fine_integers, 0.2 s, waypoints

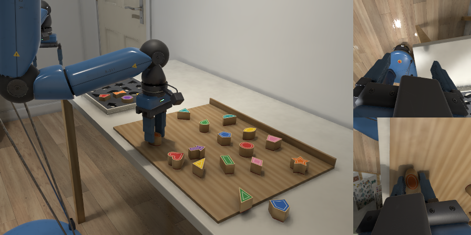R 310 -321 35, 0 0 -100, 98 19 0, 35. L 355 447 68, 0 0 -100, 87 -50 0, 94. Base. Camera -227 -974 462, 63 66 -41, 73 -68 2
31042,-32064,3492,-20013,-24172,-30,3480,35530,44700,6831,27164,15759,10,9400,0,0,0

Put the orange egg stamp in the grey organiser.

31041,-32056,3512,-20044,-24209,-28,3215,35533,44701,6827,27164,15758,8,9400,7,13,3
